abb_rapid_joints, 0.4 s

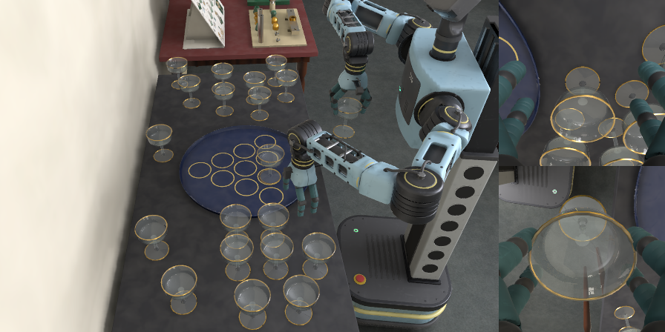R joints 101 32 -84 135 105 -91 94, 268 -54 221, 0 0 -100, 99 16 0, 68, tips 18 -42 131, 19 43 131, -19 44 131, -19 -45 131. L joints 106 71 -109 119 93 -84 -19, 410 285 149, 0 0 -100, -41 91 0, 91, tips 19 54 131, 19 -54 131, -19 -53 131, -19 54 131. Torso joints 608. Base. Camera 446 1148 1080, 8 -72 -69, -99 -11 -1
T_ROB_R: MoveAbsJ [101.4,32.1,-84.4,135.1,104.8,-91.1,94.3], vmax, fine, tool0;
T_ROB_R: g_MoveTo 68.4;
T_ROB_R: Set_thumb [18.5,-41.7,131.5];
T_ROB_R: Set_index [18.6,42.9,131.4];
T_ROB_R: Set_middle [-18.6,43.7,131.4];
T_ROB_R: Set_ring [-18.6,-44.7,131.3];
T_ROB_L: MoveAbsJ [106.2,71.1,-109.0,119.2,92.7,-84.3,-18.7], vmax, fine, tool0;
T_ROB_L: g_MoveTo 91.0;
T_ROB_L: Set_thumb [19.1,53.6,130.7];
T_ROB_L: Set_index [18.6,-53.6,130.9];
T_ROB_L: Set_middle [-18.6,-53.1,131.4];
T_ROB_L: Set_ring [-18.6,53.5,130.8];
Set_torso [608.1];
Set_base [0.0,0.0,0.0];

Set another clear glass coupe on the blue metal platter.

T_ROB_R: MoveAbsJ [101.5,31.7,-84.3,135.0,105.0,-91.1,94.5], vmax, fine, tool0;
T_ROB_R: g_MoveTo 53.0;
T_ROB_R: Set_thumb [18.5,-32.7,130.5];
T_ROB_R: Set_index [19.6,28.0,130.4];
T_ROB_R: Set_middle [-17.6,26.8,130.4];
T_ROB_R: Set_ring [-17.6,-26.7,130.3];
T_ROB_L: MoveAbsJ [106.3,71.5,-109.0,119.3,92.7,-84.4,-18.9], vmax, fine, tool0;
T_ROB_L: Set_thumb [19.1,54.2,130.6];
T_ROB_L: Set_middle [-18.6,-54.1,131.2];
T_ROB_L: Set_ring [-18.6,53.4,130.9];
Set_base [92.4,-67.5,11.6];
